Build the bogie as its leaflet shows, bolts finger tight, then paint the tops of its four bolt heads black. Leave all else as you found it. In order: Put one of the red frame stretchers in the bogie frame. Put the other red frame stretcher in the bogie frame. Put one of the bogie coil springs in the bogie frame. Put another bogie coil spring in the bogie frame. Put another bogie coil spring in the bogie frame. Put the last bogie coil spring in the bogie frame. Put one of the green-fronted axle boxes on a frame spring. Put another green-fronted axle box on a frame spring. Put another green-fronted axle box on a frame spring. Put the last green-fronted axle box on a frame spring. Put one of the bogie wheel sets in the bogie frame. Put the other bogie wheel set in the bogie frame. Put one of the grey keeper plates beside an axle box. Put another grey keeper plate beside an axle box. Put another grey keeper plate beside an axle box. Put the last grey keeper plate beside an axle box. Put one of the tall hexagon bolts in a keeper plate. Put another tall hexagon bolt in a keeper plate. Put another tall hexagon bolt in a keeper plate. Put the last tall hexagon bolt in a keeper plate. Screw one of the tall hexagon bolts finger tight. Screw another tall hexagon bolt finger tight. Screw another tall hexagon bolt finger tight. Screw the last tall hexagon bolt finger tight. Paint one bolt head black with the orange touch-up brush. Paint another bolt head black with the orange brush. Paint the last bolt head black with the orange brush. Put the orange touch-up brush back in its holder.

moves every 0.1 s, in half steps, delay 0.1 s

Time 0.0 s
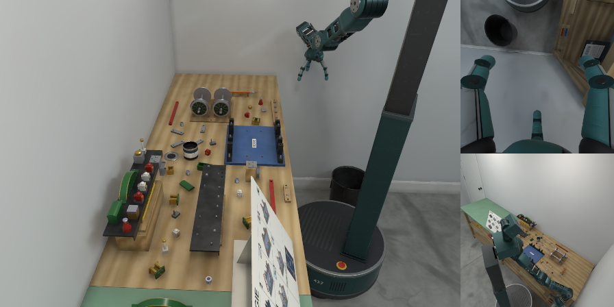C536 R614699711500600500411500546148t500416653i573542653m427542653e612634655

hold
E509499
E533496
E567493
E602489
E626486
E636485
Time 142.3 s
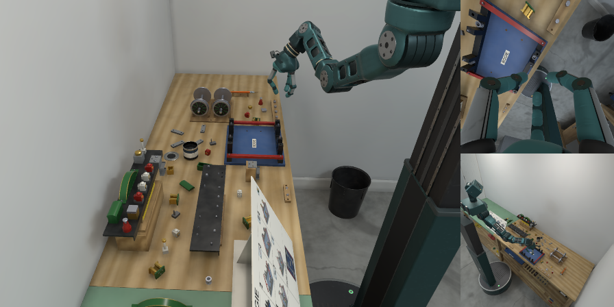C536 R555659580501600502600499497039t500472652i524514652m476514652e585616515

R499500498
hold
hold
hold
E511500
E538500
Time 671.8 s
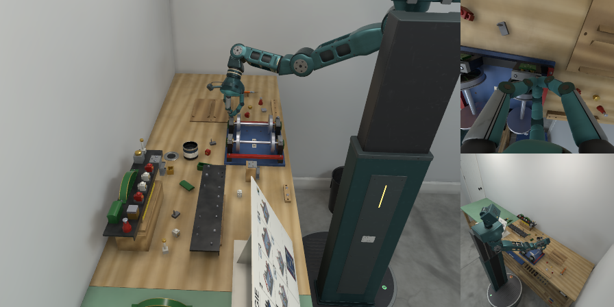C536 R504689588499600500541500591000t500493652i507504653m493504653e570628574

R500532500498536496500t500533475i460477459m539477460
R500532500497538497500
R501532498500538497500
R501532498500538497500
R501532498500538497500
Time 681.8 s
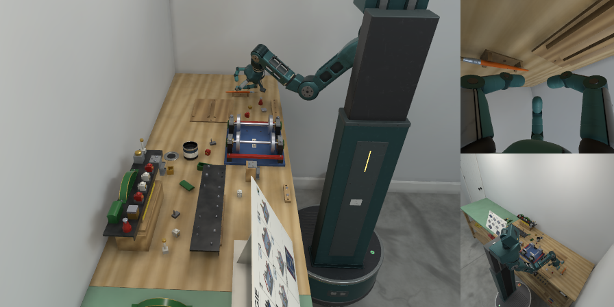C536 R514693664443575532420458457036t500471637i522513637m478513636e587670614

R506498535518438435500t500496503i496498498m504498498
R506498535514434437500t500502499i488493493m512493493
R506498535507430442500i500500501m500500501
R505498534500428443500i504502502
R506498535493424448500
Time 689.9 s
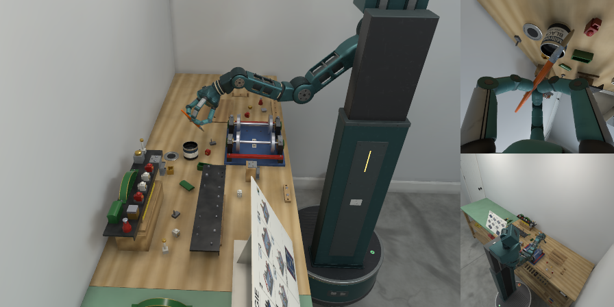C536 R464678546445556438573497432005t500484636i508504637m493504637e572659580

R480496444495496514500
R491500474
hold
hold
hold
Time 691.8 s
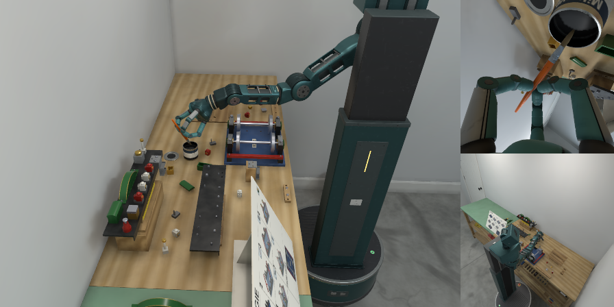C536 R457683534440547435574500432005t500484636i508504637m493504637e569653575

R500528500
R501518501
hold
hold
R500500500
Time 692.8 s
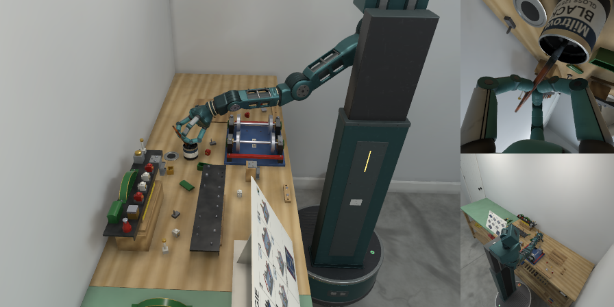C536 R457688534440547435574500432005t500484636i508504637m493504637e569653575

R500488500
R500476500
R500468500
R500470500
R500470500
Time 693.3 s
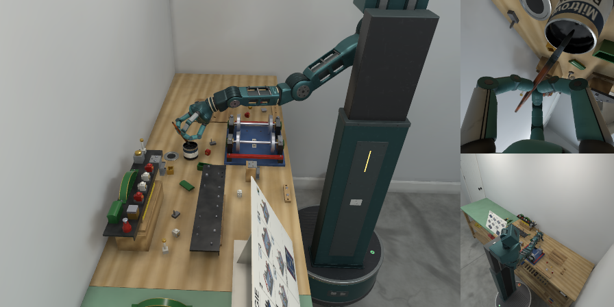C536 R457682534440547435574500432005t500484636i508504637m493504637e569653575

R500468500
R501464501
R503458500
R517452499501500499500
R537450495503500497500
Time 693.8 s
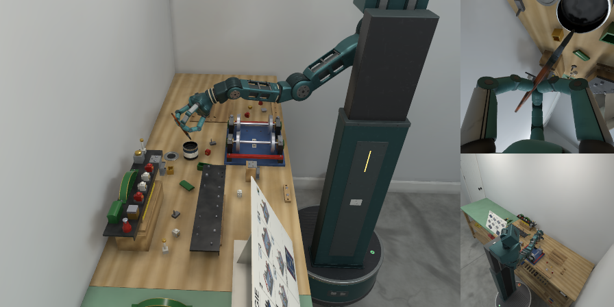C536 R458673534440547435574500432005t500484636i508504637m493504637e569654575

R569464492505500494500
R592480491508500491500
R606494490509498490500
R608498490511498491500
R608500490511498491500
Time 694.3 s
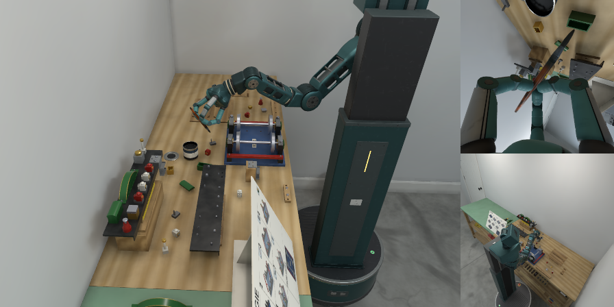C536 R478667532443554438574500432005t500484636i508504637m493504637e578664574

R601502489511500491500
R569516492507500493500
R534528495504498496500
R508524500
R500512500
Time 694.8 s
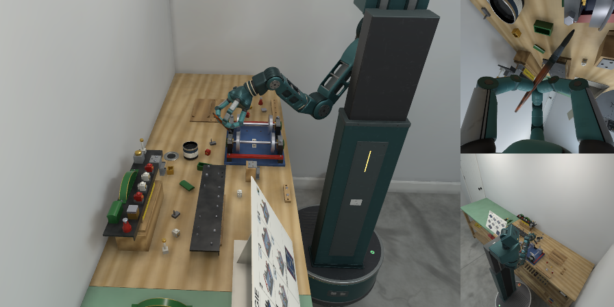C536 R496671531446561442574500433005t500484636i508504637m493504637e590673573

hold
hold
hold
hold
hold
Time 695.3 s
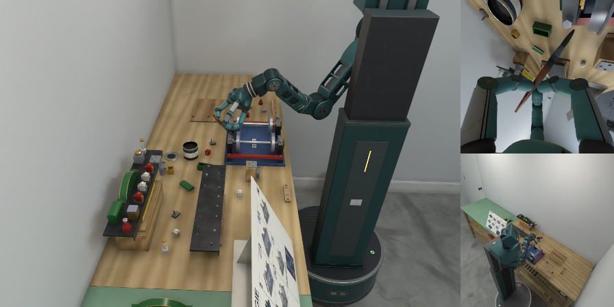C536 R496672531447561442574500433005t500484636i508504637m493504637e590673573

R499498499
hold
hold
hold
hold
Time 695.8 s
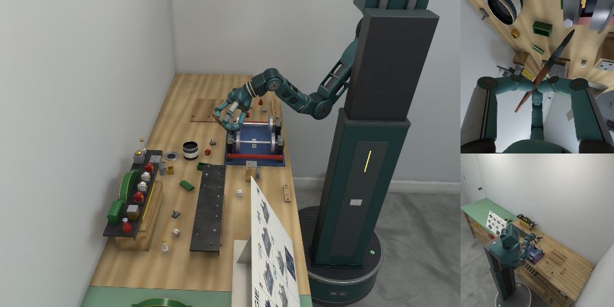C536 R495671530447561442574500433005t500484636i508504637m493504637e590673573

hold
hold
hold
hold
hold
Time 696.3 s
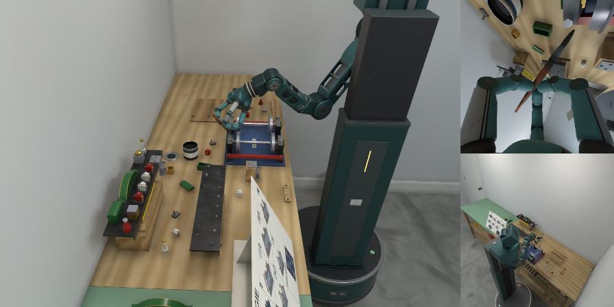C536 R495671530447561442574500433005t500484636i508504637m493504637e590673573

hold
R493506496
R487510491
R484512488
R485512489
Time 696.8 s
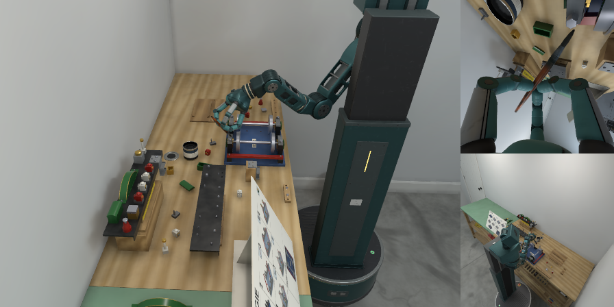C536 R494673529447561442574500433005t500484636i508504637m493504637e589673572

R491512495
R499510501
R500506506
R497504503
R494502500
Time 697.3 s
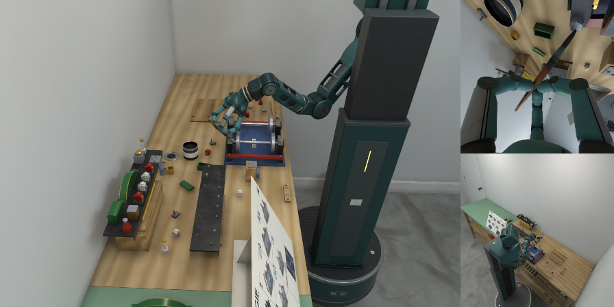C536 R492675529447561442574500433005t500484636i508504637m493504637e589672572

R496500496
R497500495
R501500493
R504500496
R507500498
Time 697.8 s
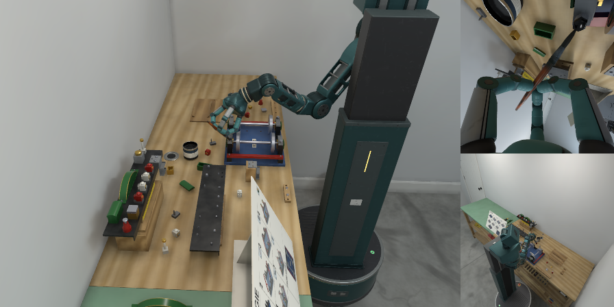C536 R491675528447561442574500433005t500484636i507504637m493504637e589672572

R506500503
R504500504
R500500506
R500500506
R496500504
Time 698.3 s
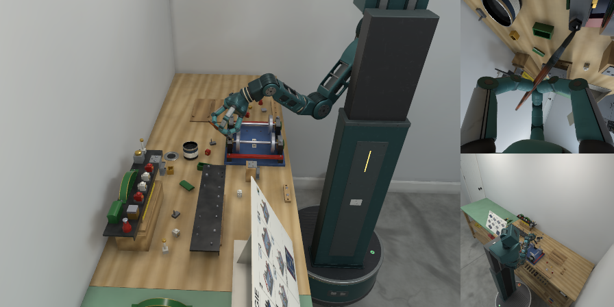C536 R492676528447561442574500433005t500484636i507504637m493504637e589672572

R496500502
R496500499
R496500496
R497500495
R500500494
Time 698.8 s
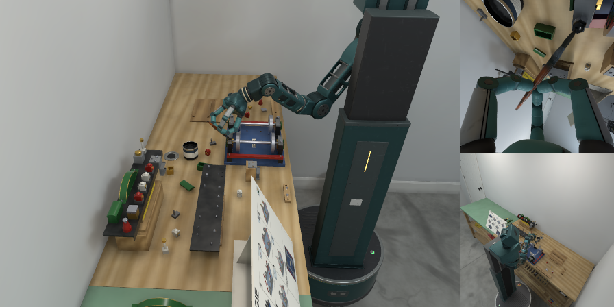C536 R491676528447561442574500433005t500484636i507504637m493504637e589672572

R504500496
R505500497
R506502500
R504502504
R503500505
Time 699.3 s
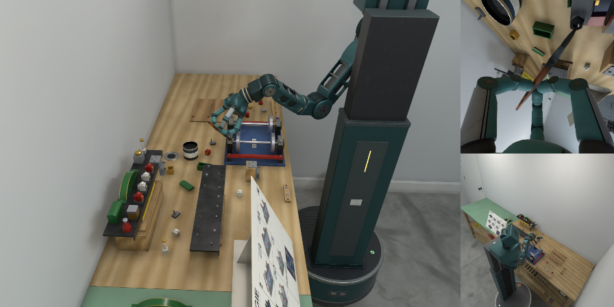C536 R492676528447561442574500433005t500484636i507504637m493504637e589672572

R499500507
R496500504
R495500503
R496500499
R496500496
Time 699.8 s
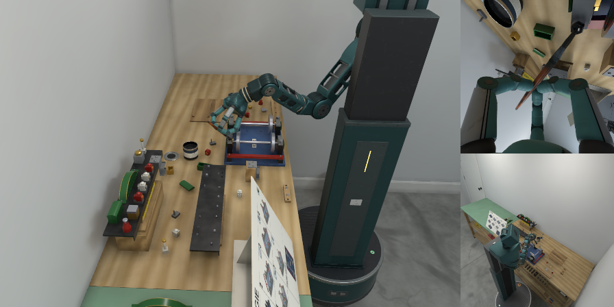C536 R491676529447561442574500433005t500484637i507504637m493504637e589672572

R498500493
R500498494
R504492498
R507486504
R519480512
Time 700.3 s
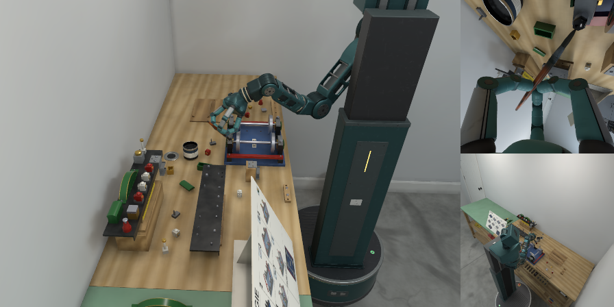C536 R492675528447561442574500433005t500484637i507504637m493504637e589672572

R527480518
R522486514
hold
hold
Rt500505497i496497496m506496495
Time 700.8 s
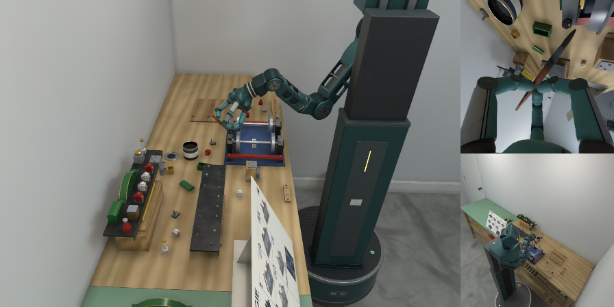C536 R496672531447561442574500433005t500484637i507504637m493504637e590673573

hold
hold
hold
hold
hold
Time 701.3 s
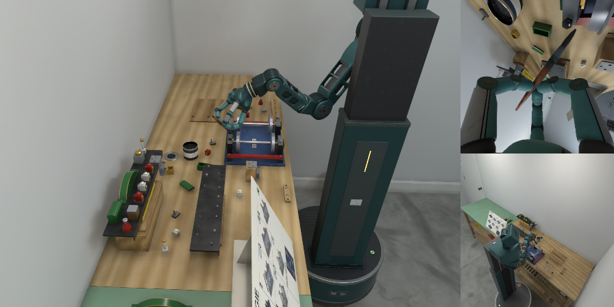C536 R496672531447561442574500433005t500484636i507504637m493504637e590673573

hold
hold
hold
Ri496496497m505495495
Ri496496497m505495495
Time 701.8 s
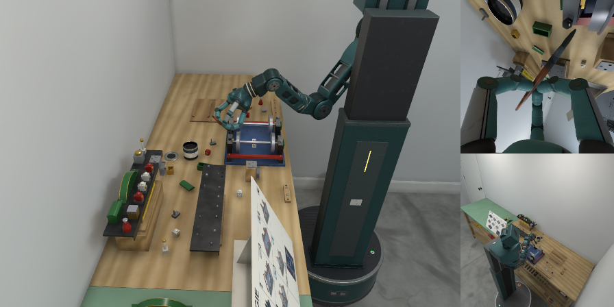C536 R496672531447561442574500433005t500484636i507504637m493504637e590673573

R499494501i496496497m505495495
R499480504i496496497m505495495
R501470520i496496497m505495495
R504478555500500503500i496496497m505495495
R503492589i496496497m505495495
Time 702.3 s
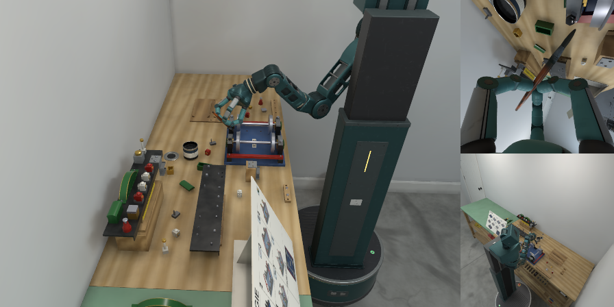C536 R496668533447561442574500433005t500484636i507504637m493504637e589672573

R506500607499500501500i496496497m505495495
R506500610496500502500i496496497m505495495
R506500607i496496497m505495495
R504500606499500501500i496496497m505495495
R504500606499500501500i496496497m505495495
